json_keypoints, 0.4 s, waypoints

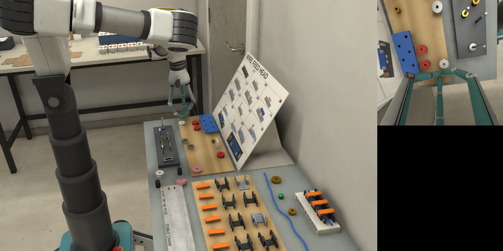R 423 202 35, 6 -3 -100, -76 65 -7, 6, tips 0 -4 198, 11 5 200, -11 5 200. Camera 279 -1098 715, 11 87 -49, 99 -15 -5
{"arm": {"points": [415.9, 206.5, 155.0, 432.9, 194.0, 36.2, 413.4, 210.6, 34.4], "thumb": [0.0, -3.8, 198.4], "index": [11.0, 4.8, 199.7], "middle": [-10.8, 4.9, 199.8]}}

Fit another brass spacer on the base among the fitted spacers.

{"arm": {"points": [396.1, 111.6, 147.7, 454.3, 73.4, 49.5, 440.6, 83.8, 39.3], "thumb": [0.0, -1.4, 197.5], "index": [3.0, 1.9, 197.1], "middle": [-3.0, 1.5, 197.2]}}
